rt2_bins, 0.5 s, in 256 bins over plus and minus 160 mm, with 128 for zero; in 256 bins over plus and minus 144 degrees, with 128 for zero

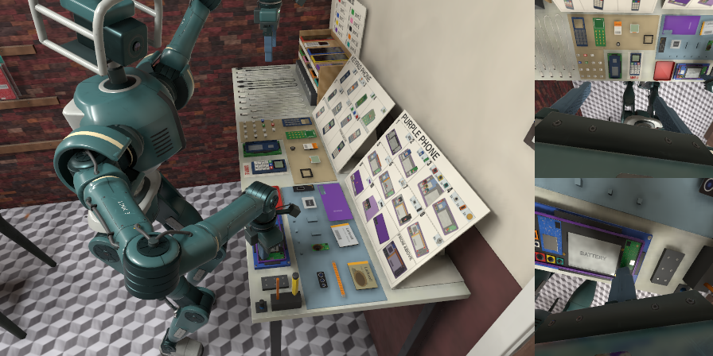R 405 -203 29, 0 0 -100, 64 -77 0, 0. L 381 263 401, 0 0 -100, 0 -100 0, 110. Base. Camera 488 -760 776, -9 75 -65, 99 11 -2

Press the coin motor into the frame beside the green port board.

0 127 128 120 128 128 128 245 128 128 128 128 128 128 0 128 128 128
